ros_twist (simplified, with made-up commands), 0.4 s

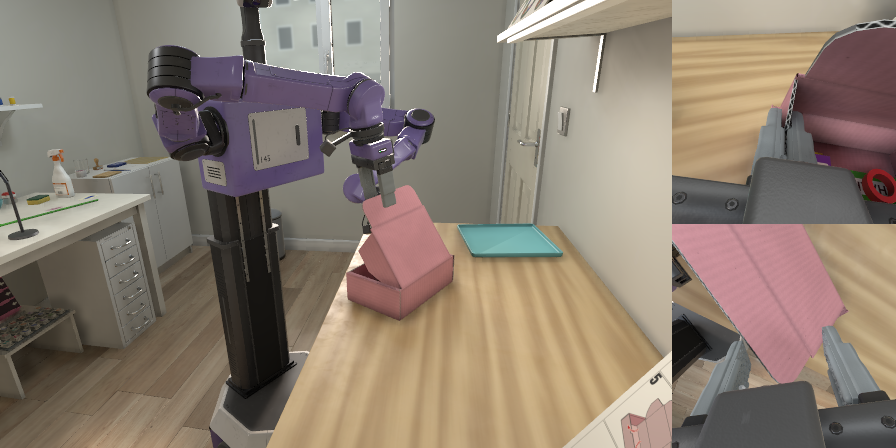R 505 -52 1065, 7 17 -98, 93 -36 0, 66. L 506 109 955, 95 1 -31, 1 -100 1, 6. Base. Camera 1029 -730 1305, -66 68 -33, 73 68 -5

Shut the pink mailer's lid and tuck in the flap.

right_twist: {linear: {x: 0.043, y: 0.068, z: 0.016}, angular: {x: -0.18, y: 0.28, z: 0.53}}
right_gripper: {position: 0.066}
left_twist: {linear: {x: 0.000, y: 0.000, z: 0.000}, angular: {x: 0.00, y: 0.00, z: 0.00}}
left_gripper: {position: 0.000}
cmd_vel: {linear: {x: 0.000, y: 0.000}, angular: {z: 0.000}}
